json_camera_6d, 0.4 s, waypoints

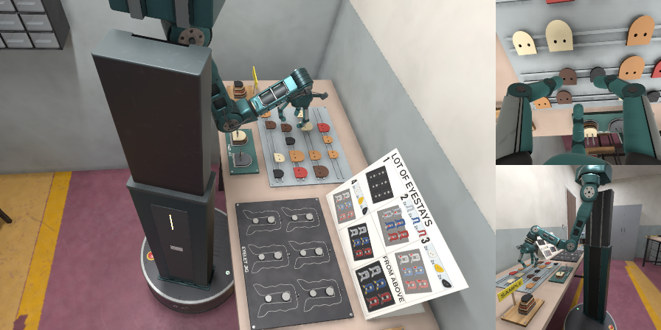R 178 -182 1276, -10 60 79, -44 68 -58, 56, tips 0 -36 152, 31 18 152, -32 18 152. Base. Camera 979, 10 -60 -80
{"arm": {"position": [0.178, -0.182, 1.276], "rotation": [0.891, 0.411, -0.195, -0.442, 0.685, -0.580], "gripper": 0.056, "thumb": [0.000, -0.036, 0.152], "index": [0.031, 0.018, 0.152], "middle": [-0.032, 0.018, 0.152]}, "base": [0.000, 0.000, 0.000]}

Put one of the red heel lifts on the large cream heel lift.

{"arm": {"position": [0.324, -0.173, 1.355], "rotation": [0.895, 0.401, -0.196, -0.436, 0.691, -0.577], "gripper": 0.057, "thumb": [0.000, -0.037, 0.152], "index": [0.032, 0.018, 0.153], "middle": [-0.031, 0.018, 0.152]}, "base": [0.000, 0.000, 0.000]}
